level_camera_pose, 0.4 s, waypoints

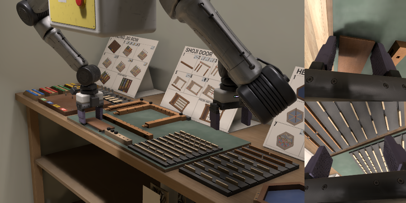R 230 428 1295, 0 100 0, -93 0 -36, 94. L -245 549 1724, 0 100 0, 81 0 59, 64. Base. Camera 581, 0 27 96, 100 1 0
R558607574500600500407500464094 L439637681500600500581500559064 B500500500

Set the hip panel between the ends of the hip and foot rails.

L439637681500600500580500560024
